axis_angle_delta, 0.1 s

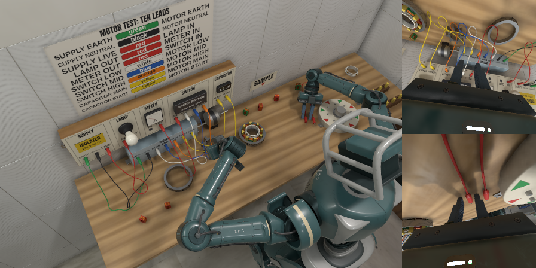R 482 -301 20, -46 34 -82, -60 -80 0, 26. L 434 272 247, 58 0 -82, 1 100 1, 26. Base. Camera -107 622 1288, 49 -27 -83, -49 -87 -1

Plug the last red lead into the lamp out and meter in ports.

right position: -0.3 0.2 -0.3; rotation: 0.04 0.52 -0.85 0.1
left position: 0.0 0.0 0.0
base: 0.0 0.0 0.0
